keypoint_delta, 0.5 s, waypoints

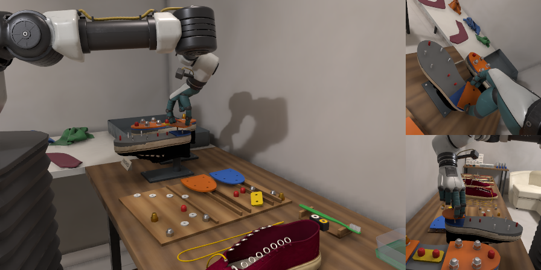R -81 228 1147, 0 100 0, -77 0 64, 53, tips 14 15 125, 23 81 125, 6 84 125, -10 43 56, -22 41 51. Base. Camera 418, 0 24 97, 100 1 0

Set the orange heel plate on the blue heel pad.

R500500502488501510512500493t503524495i499488499m499487497r500500500l501499500 B500500500
